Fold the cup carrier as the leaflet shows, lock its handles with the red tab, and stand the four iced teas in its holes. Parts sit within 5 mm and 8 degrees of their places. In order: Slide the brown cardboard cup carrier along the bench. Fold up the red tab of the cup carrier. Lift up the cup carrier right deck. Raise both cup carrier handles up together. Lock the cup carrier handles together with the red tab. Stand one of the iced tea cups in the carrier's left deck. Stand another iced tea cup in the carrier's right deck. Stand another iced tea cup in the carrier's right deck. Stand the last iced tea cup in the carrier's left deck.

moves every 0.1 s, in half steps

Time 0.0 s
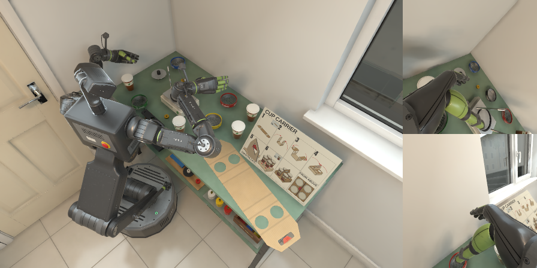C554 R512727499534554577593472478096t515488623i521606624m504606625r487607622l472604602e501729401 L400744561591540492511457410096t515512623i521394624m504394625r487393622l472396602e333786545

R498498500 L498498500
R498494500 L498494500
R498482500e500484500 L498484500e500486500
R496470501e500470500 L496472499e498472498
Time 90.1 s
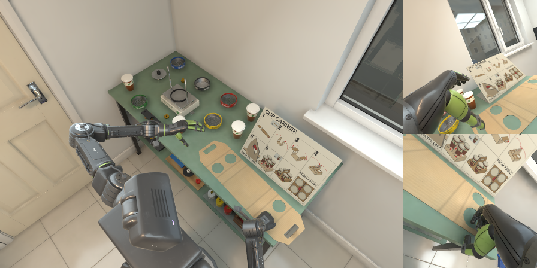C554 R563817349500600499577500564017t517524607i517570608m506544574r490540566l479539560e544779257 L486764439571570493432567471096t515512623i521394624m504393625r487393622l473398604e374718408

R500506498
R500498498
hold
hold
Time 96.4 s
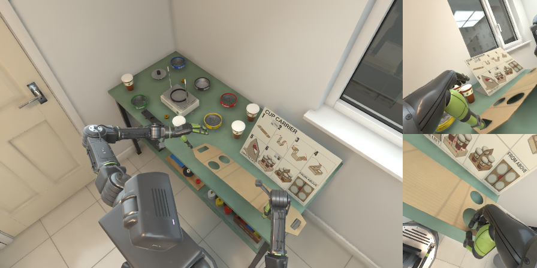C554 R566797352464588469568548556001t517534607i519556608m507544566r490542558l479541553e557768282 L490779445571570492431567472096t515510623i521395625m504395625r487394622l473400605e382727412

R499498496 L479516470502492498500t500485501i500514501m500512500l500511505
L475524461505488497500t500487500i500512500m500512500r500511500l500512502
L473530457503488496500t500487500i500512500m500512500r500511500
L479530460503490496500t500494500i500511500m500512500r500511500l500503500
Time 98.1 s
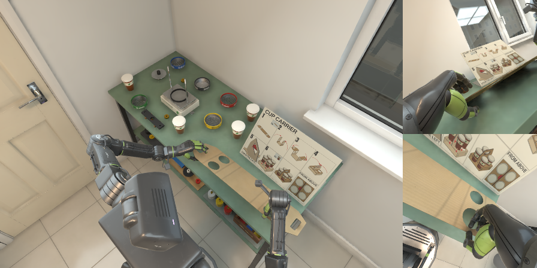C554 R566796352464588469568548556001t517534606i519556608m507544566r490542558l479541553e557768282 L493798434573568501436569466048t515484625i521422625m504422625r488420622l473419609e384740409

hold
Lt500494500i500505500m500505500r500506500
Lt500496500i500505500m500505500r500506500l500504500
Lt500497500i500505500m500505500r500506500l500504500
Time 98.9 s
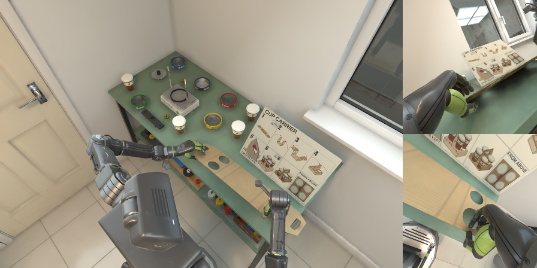C554 R566797352464588469568548556001t517534606i519556608m507544566r490542558l479541553e557768282 L493798434573568501436569466023t515473624i521435625m504435625r488436622l472430609e384740409

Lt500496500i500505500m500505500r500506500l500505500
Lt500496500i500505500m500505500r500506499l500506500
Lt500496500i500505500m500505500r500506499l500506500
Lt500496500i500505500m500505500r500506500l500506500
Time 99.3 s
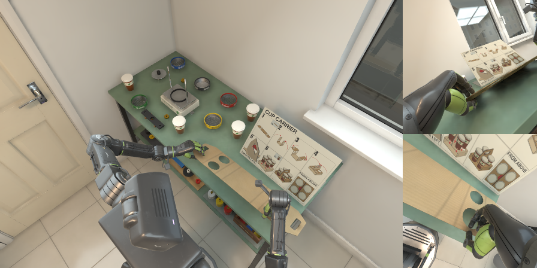C554 R566797352464588469568548556001t517534606i519556608m507544566r490542558l479541553e557768282 L493798434573568501436569466013t515469624i521440626m504441625r488443621l472436610e384740409

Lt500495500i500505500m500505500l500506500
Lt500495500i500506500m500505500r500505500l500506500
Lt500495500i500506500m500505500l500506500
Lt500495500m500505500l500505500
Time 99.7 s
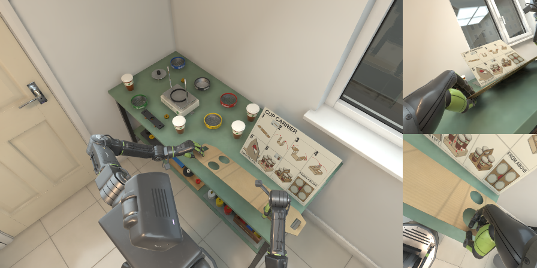C554 R566796352464588469568548556001t517534607i519556608m507544566r490542558l479541553e557768282 L493798434573568501436569466003t515464625i521446626m504446626r487449622l472445610e384740409

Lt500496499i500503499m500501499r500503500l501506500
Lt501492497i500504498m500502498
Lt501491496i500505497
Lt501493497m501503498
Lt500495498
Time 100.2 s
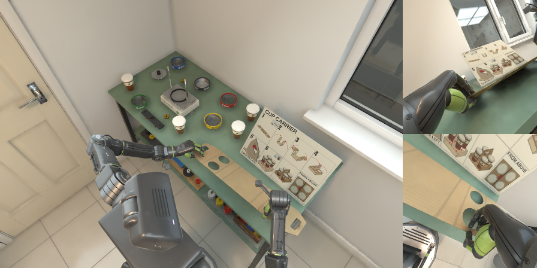C554 R566797352464588469568548556001t517534607i519556608m507544566r490542558l479541553e557768282 L493798434573568502437569466000t515461623i521446625m504446625r487451622l473450610e384740409

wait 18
Rt501501499i500498499 Lt501495499
Rt501500500i500499500
Rt500498500i500502500
Rt500495502i500505500
Rt499490500i499513500m500500502r500500502l500500502
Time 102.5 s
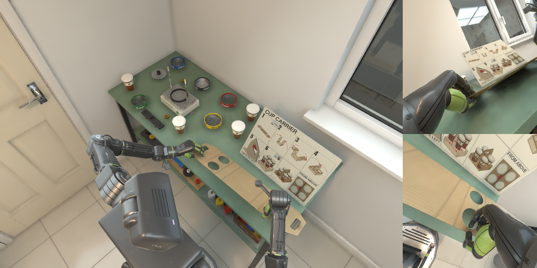C554 R566796352464588469568548556004t518532607i519558608m507545566r490542558l479541553e557768282 L493798434573568502437569466001t516462624i521446625m505446625r487452622l473450610e384740409

Ri498512500m500499505r500499504l500499502
Rt499495499m500499505r500499505
Rm500499505r500499504l500500502
Rr500499503l500500502
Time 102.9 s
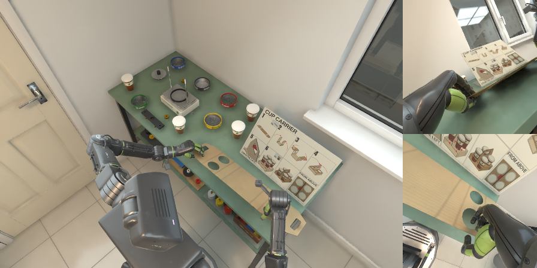C554 R566796352464588469568548556018t517524607i517570608m507543572r490541563l479540555e557768282 L493798434573568502437569466000t516462624i521446625m505446625r487452622l473450610e384740409

Rm500500502r500500502
Rr500500502l500500502
hold
Rl500500502
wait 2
R502492500l501499501 Lt501490497i499507497m500504498
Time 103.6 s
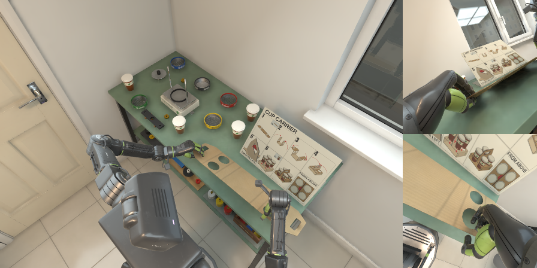C554 R566796352464588469568548556018t517524607i517570608m507543574r490540566l478540559e557768282 L493798434573568502437569466000t516462624i521446625m505446625r487452622l473450610e384740409

R506484503e516484503 Lt502488496i499509497m500505498
R511472506e526470505 Lt502488496
R517462507502500498500e530464505
R518456501509498497500e530464491 L500496498500500500500
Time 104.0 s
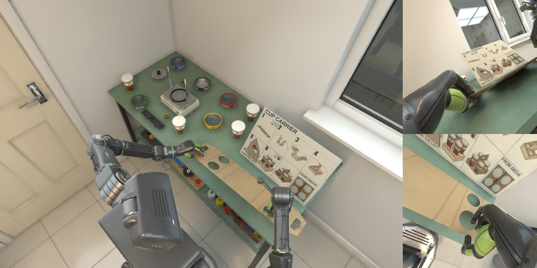C554 R568791354464588470568547556018t517524607i517570608m507543574r490540566l479539560e561763283 L493798434574568502437570466000t516461624i521447625m504446625r487452622l473450610e384740409

R518454491515498495500e532468469 L502494498
R516454479522496492500e528474446 L504490501496498499500
R516458468526494490500e518484432 L504486501494496497500
R514462468526494492500 L506482501495494495500
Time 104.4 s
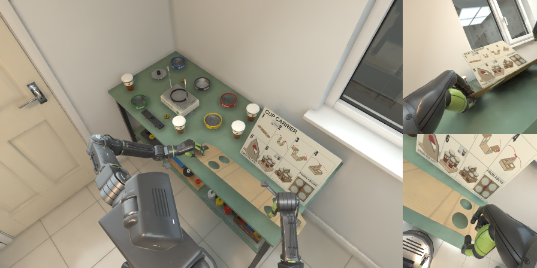C554 R572782351470594483568534565018t517524607i517570608m507543574r490540566l479539560e567757272 L494796435575567501438570464000t516461624i521447625m504447625r487452622l473450610e384740409

R509470475519494495500 L506482503495494495500
R504484487511498498500 L508482503494496497500
R503494494504500499500 L508484503494496497500
L504486503494496497500
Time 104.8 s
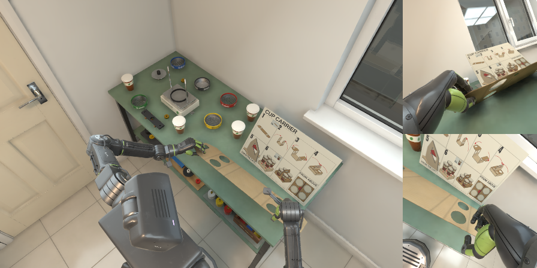C554 R574778348473596491568525569018t517524607i517570608m507543574r490540566l479539560e567757265 L496793436577564501442570458000t516460624i521448625m504447625r487452622l473450610e383740409

L502490500496498497500t501488496i499509497m500505498r500501500l500501500
hold
hold
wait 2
Rt501498504i499504506m499500505r500500501
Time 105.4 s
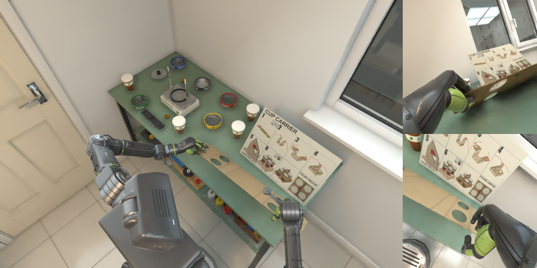C554 R574778348473596491568525569018t517524607i517570608m507543574r490540566l479539560e567757265 L496792436577563501443570457000t516460624i520448626m504447625r487452622l473451610e383740409

Rt501489513i500515515m499504522r500497512l500499504
Rt502476517i501527516m498527543r498511540l500501525
Rt501470512i503530508m498552544r497545553l497523545
Rt500475504i505519502m499552528r496561541l491557540
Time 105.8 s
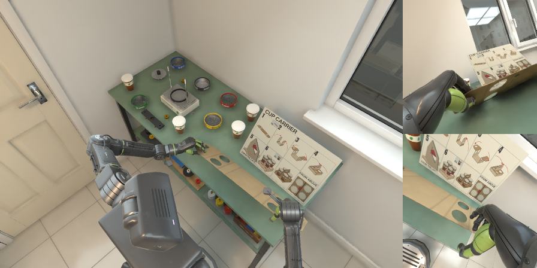C554 R574778348473596491568525569066t519501624i517598625m504567617r488551607l479540587e567757265 L496792436577563501443570457000t516460624i520448626m504447625r487452622l473451610e383740409

Rt497487499m500538508r499550515l491562517
Rt497495499i502502500m500518500r500528500l496541497
Rr501513498l501515494
Rl501506497
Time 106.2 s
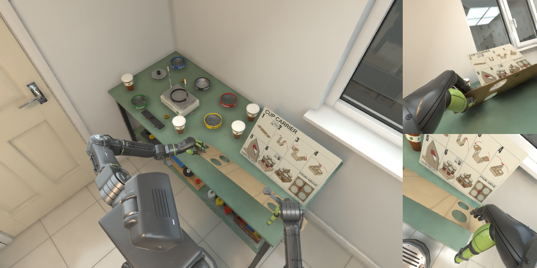C554 R574778348473596491568525569096t516488623i521606624m504606625r487604622l472601604e567757265 L496792436577563501443570457000t516460624i520448626m504447625r487452622l473451610e383740409

R501496496502500500500t499505501i500492501m500494500r500495499l501497501 Lt501485494i500511495m500506497r500501500
R499494492506498499500t499511501i500488501m500488500r500489500l500491504 Lt502476489i500515493m500508496
R501490486511498496500t500515501i500486501m500488500r500489500l500490505 Lt503475489i499516493
R504482476518496493500t500513500i500488500m500488500r500488500l500495502 Lm501508496
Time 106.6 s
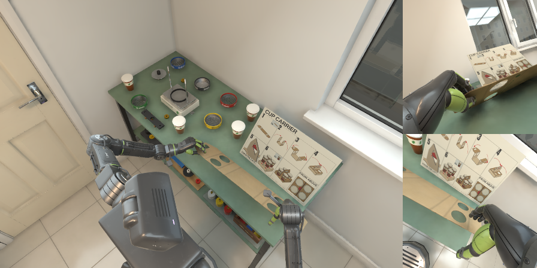C554 R574777347475597495567521571081t515498624i521594625m504595625r488596622l473592608e567757261 L496792436577563501443570457000t516460624i525449625m503448625r487453622l473451610e383740409

R506478469526494492500t500510500i500495500m500490500r500490500l500495501 Lt502474488i494514493l500502499
R506476465530494491500i500496500m500495500r500495500l500496501
R507474463530492489500i500499500m501500500r500497500
R507474463530492489500t500506500i500496500m500500499
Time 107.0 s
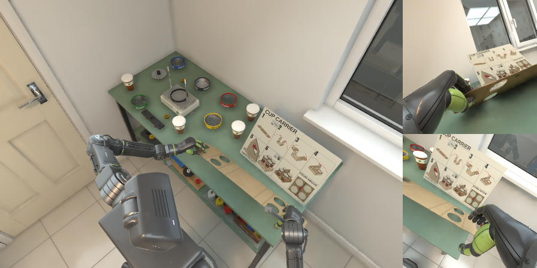C554 R576772340482597514565501576064t515508624i521587626m504587625r488587622l473588609e564755244 L496792436577563501443570457000t515460624i522449625m504448625r487453622l473452609e383740409

R507476463532492490500t500499500i500501500m500499500
R506480465532494490500t500504500i500498500m500497500 Lt504474488i498516492m501508496
R508486467530494489500t500498500i500499500
R513496474530492489500i500499500m500499500
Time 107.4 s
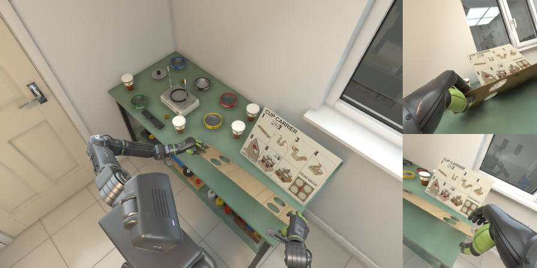C554 R578768334489592537559477577060t515511624i521585626m504585625r488586622l473588609e556749224 L496792436577563501443570457000t515460624i518449625m504448625r487453622l473452609e383740409

R518508479532492492500
R522518482532492492500
R523522484530492489500
R519520485526492490500
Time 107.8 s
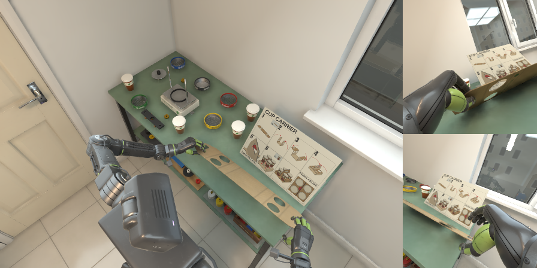C554 R583770330493582557552454572061t515509624i521585626m504585625r488586622l473588609e548748214 L496792436577563501443570457000t515460624i517449625m504448625r487454622l473452609e383740409

R519518487521496494500e493484484
R518516489519498493500e476526498
R520518489524496492500e444590518
R523518488526494490500 Lt503475488
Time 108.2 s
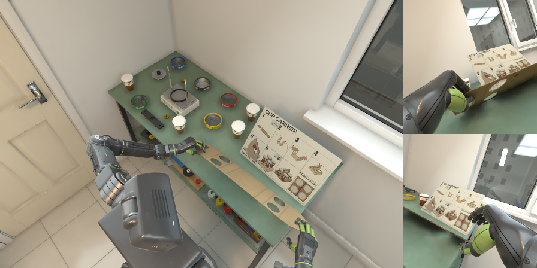C554 R587774328495574567548442566061t515509624i521585626m504585625r488586622l473588609e541754214 L496792436577563501443570457000t515460624i517449625m504448625r487454621l473452609e383740409

R518514491524494490500
R509510494516496493500
R505506497507498495500
hold
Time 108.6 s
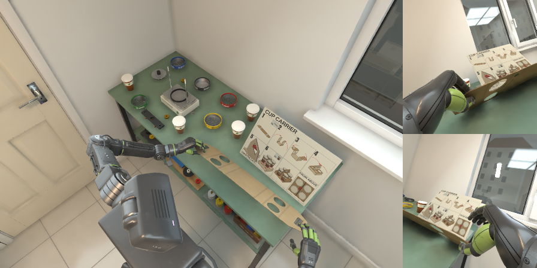C554 R591777327497563578542430558061t515509624i521585626m504585625r488586622l473588609e531770222 L496792436577563501443570457000t515460624i517449625m504448625r487454622l473452609e383740409

hold
hold
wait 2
R498498500 L500498502
R498498502
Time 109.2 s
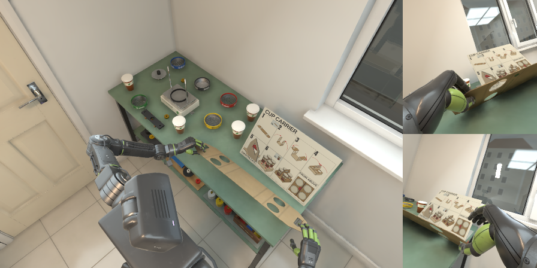C554 R591777327497563578542430558061t515509624i521585626m504585625r488586622l473588609e531770222 L496792436577563501443570457000t515460624i517449625m504448625r487454622l473452609e383740409

Lt502475488i502517492
hold
Li501516493
Lt500475488i498512494
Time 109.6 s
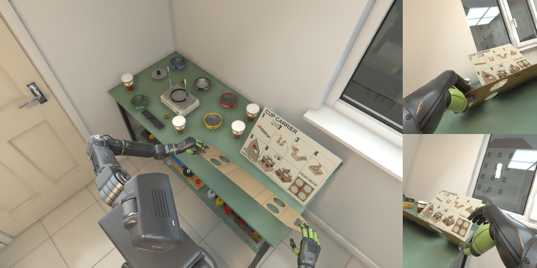C554 R590777327497563578542430558061t515509624i521585626m504585625r488586622l473588609e531770222 L496792436577563501443570457000t516460624i522449625m505448625r487453622l474452609e383740409

R500500500t500506500i500495500m500494500r500494500l500494500
R501506504500500502500t500511500i500489500m500488500r500488500l500488500 Li498514494
R502512513t500501500i500500499m500499500r500494500l500495500
R504522523498500502500t501508499i500496499m500499499r500495500l500496500
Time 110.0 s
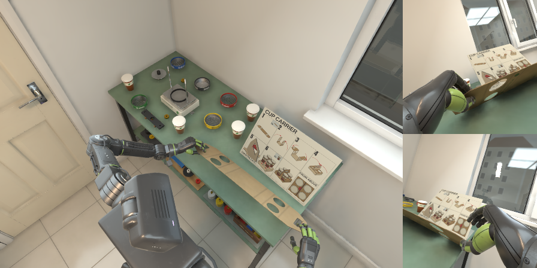C554 R591779329496563578542431558050t515515625i521580625m504579625r488577622l472579610e532771223 L496792436577563501443570457000t515460623i518448625m504448625r487453622l473452609e384740409

R504530533497500504500t500503500i500495500m500496500r500497500l500498500 Lt502476489i501516493
R502532535497500504500i500495500m500495500
R500528535t500502500i500496500m500496500 Li502517492
R498526532t500507499i500497500l500499500
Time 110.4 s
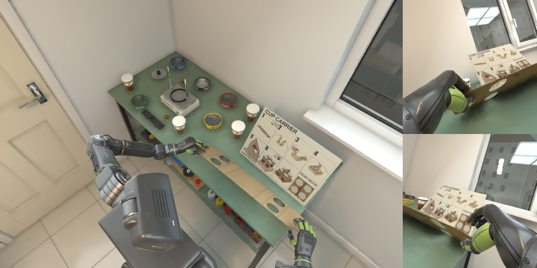C554 R591786337495564576544433560040t515520624i521574625m504575625r488574622l472577609e534774230 L496792436577563501443570457000t515460624i519448625m504448625r487453622l473452609e383740409

R499526530500500500500t501517497i500492499m500497499
R497524528t500503500i500499500m500499500 Li500515493
R497520526t500494501i500502501m500499501
R498514520i500504501
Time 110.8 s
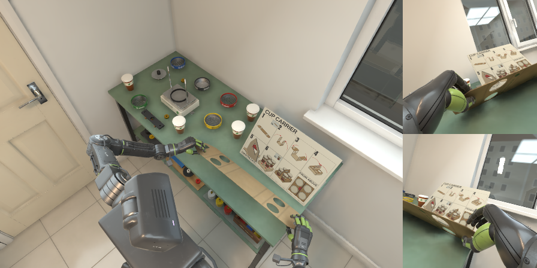C554 R591791343495564576544433560034t515524624i521572625m504573625r488574622l472576609e534777236 L496792436577563501443570457000t515460624i519448625m504448625r487453622l473452609e383740409

R498510512
R497504504
R500500500
hold
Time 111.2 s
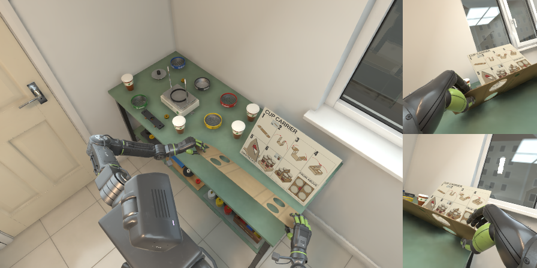C554 R591793345495564576544433560038t515520624i521573626m504573626r488574622l472576609e534778238 L496792436577563501443570457000t515460624i518448625m504448625r487453622l473452609e384740409

hold
Rt500506500i500494500m500495500r500495500l500496500
hold
Ri500494500m500494500r500495500l500496500
Rt500504500i500494500m500494500r500495500l500496500
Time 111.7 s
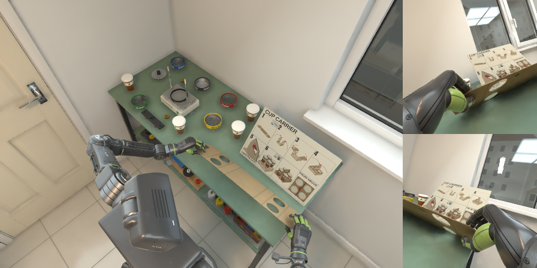C554 R591793345495564576544433560027t515526624i521567626m504568626r488569622l472572609e534778238 L496792436577563501443570457000t515460624i518448625m504448625r487453622l473452609e384740409

Rt500504500i500494500m500494500r500495500l500495500 Lt501476489i501516493l498500500
Rt500504500i500494500m500494500r500495500l500495500
Rt500504500i500494500m500494500r500495500l500494500
Rt499504500i500494500m500494500r500495500l500494500 Li499513494m500507496l499500500
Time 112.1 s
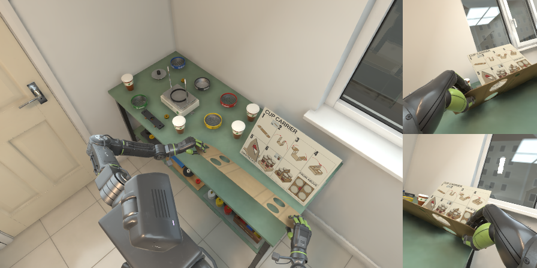C554 R591793345495564576544433560015t516530624i521560626m504561626r488563622l472566610e534778238 L496792436577563501443570457000t515460624i521449625m504448625r487453622l472452609e384740409

Rt499504500i500494500m500494500r500495500l500494500
Rt500504500i500493500m500494500r500495500l500494500
Rt500505500i500494500m500494500r500495500l500494500 Li500514494l500501500
Rt500505500r500494500l501494500
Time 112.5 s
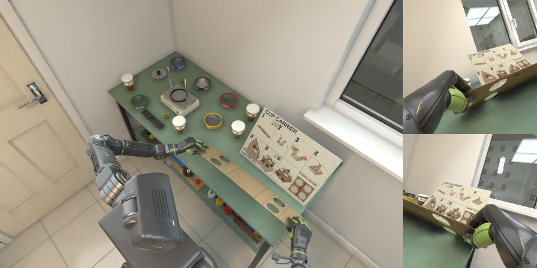C554 R591793345495564576544433560003t515535624i521553626m504553626r488557622l472558610e534778238 L496792436577563501443570457000t515460624i521448625m504448625r487453622l472452609e384740409

Rt500505500r500494500l501495500
Rt501505498i500495498m500498498r500492500l500493500 Lt500476489i497510496m501507497
Rt502516494i499489496m500495497
Rt503526488i498484493m500493496
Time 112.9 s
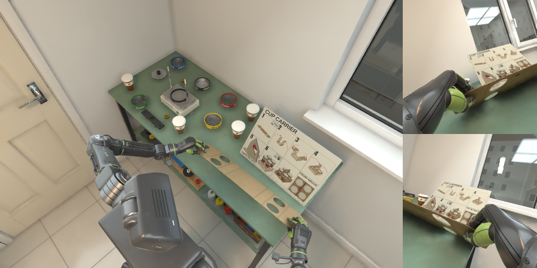C554 R591793345495564576544433560000t515537624i521549625m504550625r488549622l472551610e534778238 L496792436577563501443570457000t515460624i523448626m504448625r487453622l473452609e383740409

Rt503530486i498484493m500493497 Li497512495l501501499
Rt503530486m501493497
Ri496484492
Ri497483492
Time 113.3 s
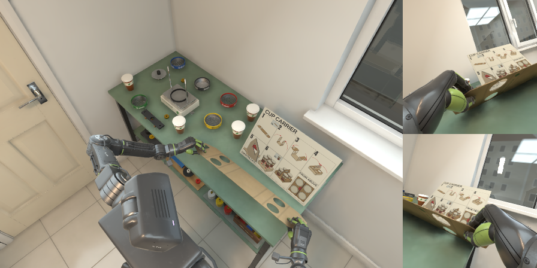C554 R591793345495564576544433560000t515538624i522549625m505550625r488548622l473550610e534778238 L496792436577563501443570457000t515460624i523448626m505448625r487453622l474452608e384740409

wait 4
Lt501476489i497513494m500508496
hold
Rl500499499
hold
hold
hold
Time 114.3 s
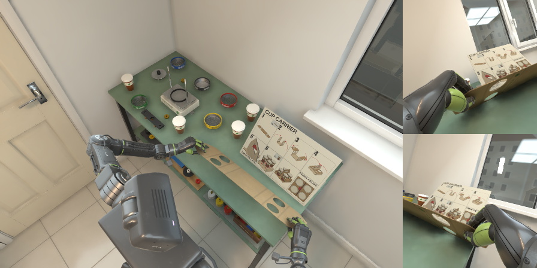C554 R591793345495564576544433560000t516538624i523549625m505550625r488547622l473549609e534778238 L496792436577563501443570457000t515460624i522448625m504448625r487453622l474452608e384740409

R496496499503498496500 L498496502504500499500
R494494501503498492500 L497494504507502497500
R491492503506498487500 L497492508511506494500
R489488504507498481500 L496490509518508491500
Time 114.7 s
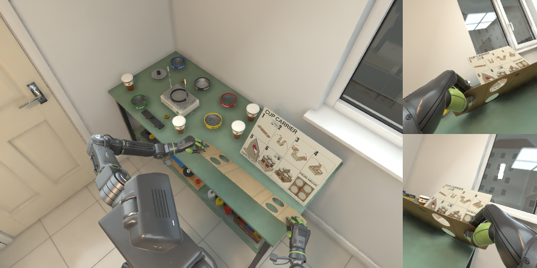C554 R590791346499562579537427558000t516538624i523550626m505550625r488547622l473549609e532780239 L496791438580560503445575464000t515460624i522448625m504449625r487453622l474452608e384740410

R487488506510498479500 L494490511520508491500
R485488505510496477500 L494490509522508492500t502477490i498514494l501501500
R483488505508496477500 L494490509522508490500
R485488505508496477500t503528487i496481492l501499500 L493490507522508490500
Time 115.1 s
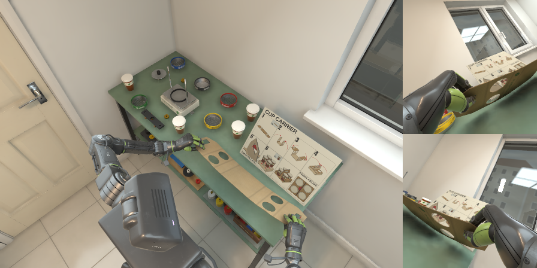C554 R587789347507556582523419554000t516539624i523550626m505550625r488547622l473549609e525785244 L495789441584554507449583480000t516460624i524448625m504449625r487453622l474453609e385741410

R487490504508496477500 L495490503523506494500
R489490502507496475500 L500492500523506496500
R491492503503494474500 L503492494525506496500
R491494503502494476500 L504494491525506496500
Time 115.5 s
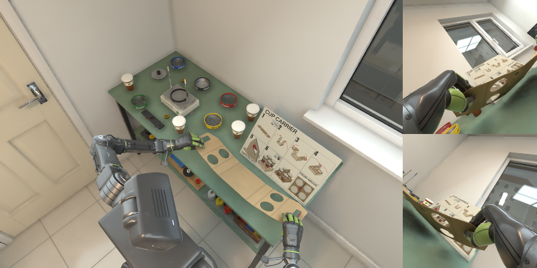C554 R585787348514551585505414551000t516538624i522549625m505550625r488547622l473549609e522787248 L495787441586549513451587498000t516460624i524448625m504449625r487453622l474453609e386742410

R491494503502496476500 L502494488525506498500
R490496500500496476500i497483492l501498499 L502494488525504498500
R487498502500496476500 L502496486525504498500
R486502501498496475500 L503500482524504500500e502496502
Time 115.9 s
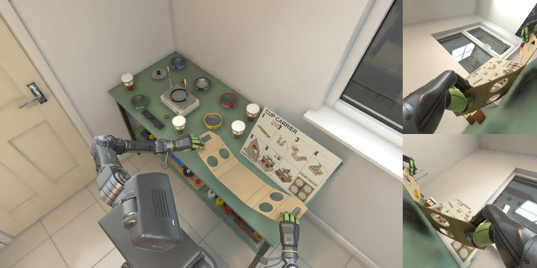C554 R583787349521548585487415551000t516538624i522549625m505550625r488547622l473548609e520788250 L495787439587545519452586516000t516460624i524449625m504449625r487453622l474452609e387742410

R484506501496498475500 L505504483524502502500t502476489m500506497l501502499
R483508503496498477500 L506508481526502505500
R483510505496498477500e492502497 L506510479524502504500
R483510503498498479500e491500496 L504510480522502504500
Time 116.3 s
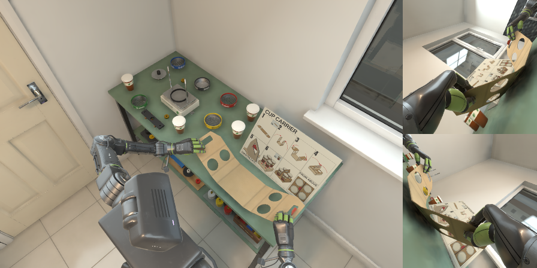C554 R579789350528546584471421553000t515538624i522549625m505550625r488547622l473548609e518788250 L496789436586544526450580533000t516460624i524449625m503449625r487453622l474452609e387742410

R486508501499500486500l502498499 L503508484516500503500
R489506502497500491500 L502504488510500502500
R494504501499500496500 L503502492506500501500
hold
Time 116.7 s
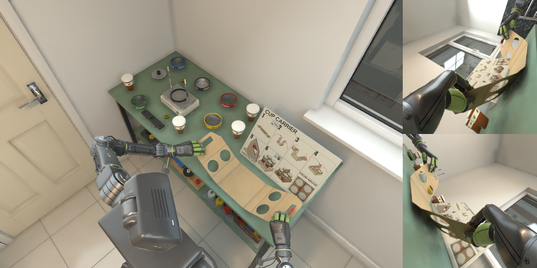C554 R578790350531545584466423554000t515538624i522549625m505550625r488547622l475548609e516788250 L496790434586543529449577539000t516461624i524449625m503449625r487453622l475453609e387743410

L502498498
hold
R500498500498500500500 L502496498t504475489i496513494
R495490503494500497500 L505490493503500505500
R490480508491500492500t504529486m500494497l500499500 L510480488508500510500
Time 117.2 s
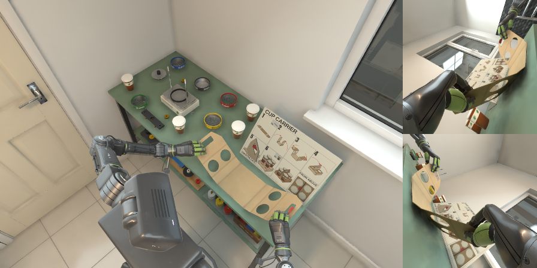C554 R577789351532547582464426556000t515538624i522549625m505550625r488547622l475548609e517788249 L497789433584544530447574540000t515460624i521449625m503449625r487453622l474453609e386742410

R488474512488500488500 L515474484512500512500
R483472515484500485500 L518472481514500515500
R481472517484500485500 L518470479516500515500
R481472517484500485500 L520470477516500515500
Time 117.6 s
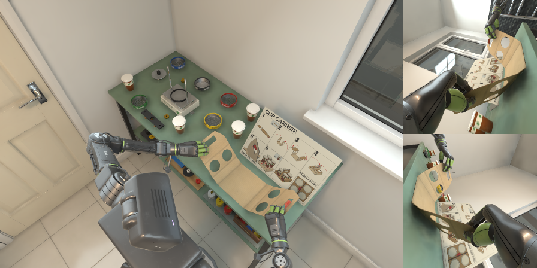C554 R573783355538552577456438564000t515538624i522549625m505550625r488547622l475548609e522786245 L500783430579550536439563548000t515460624i520449625m503449625r487453622l474453609e384737410

R481474517484500485500 L520474477515500517500
R480474519484500485500 L522474478515500517500
R480474521484500485500 L522476478516500515500i499514493m501507496l499501499
R478476520484500485500t505529486l499498499 L522478478516500515500
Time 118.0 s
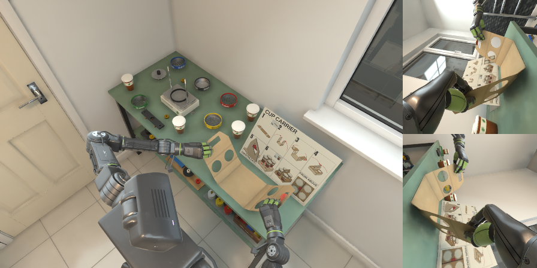C554 R569778359544556570448452571000t515538624i522549625m505550625r488547622l475548609e529784245 L505778425573554542432548555000t515460624i519449625m503449625r487453622l474453608e384735411

R478478520484502485500 L525480474516500515500
R478480520484502485500 L525480474516500515500
R478482522484500485500 L523482474516500515500
R478482522484500485500 L523482474516500515500
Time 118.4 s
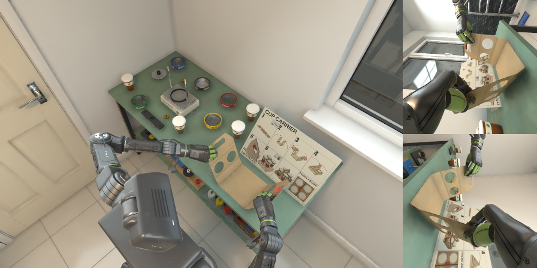C554 R564774364552558563444468576000t516538624i522549625m505550625r488547622l474548609e531785252 L510775420566557549427533560000t515460624i518449625m503449625r487454621l474453608e386739411

R478484520482502485500 L523484474515500517500l499500500
R480486519483502483500 L523486476517500517500
R483490515483500483500 L520490479519500518500
R483492513483500483500 L515492482519500518500
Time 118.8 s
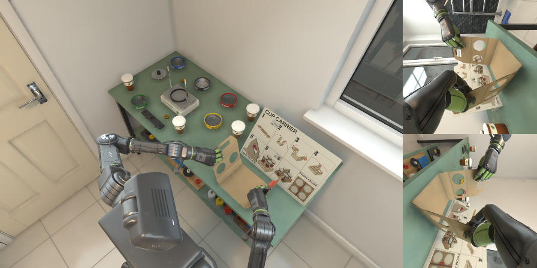C554 R561772368560559554441486580000t516538624i522549625m505550625r488547622l474548609e533785262 L514772416558558557424514563000t515460624i518449625m503449625r487454621l473453608e392743413

R484494511481500482500 L515494482519500518500
R486494512481500482500 L516494480519500520500
R485494514481500480500 L516496480519500520500t503475489i501515494r500501499l500499501
R483496515481500480500 L518498481519500518500
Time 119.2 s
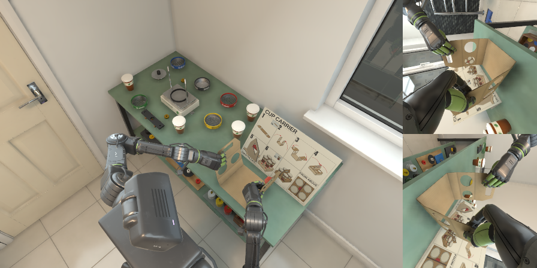C554 R558772371568557546440507580000t516538624i522549625m505550625r488547622l474547608e536784270 L517772413550557565423494564000t515460624i517448625m503449625r487454621l473452609e401746415

R481500515483500483500 L518500479519500518500
R481500517485500483500 L518502479517500517500t502475488i503517492r500499501
R481500515490500490500 L518504479512500512500
R481502515 L518506479
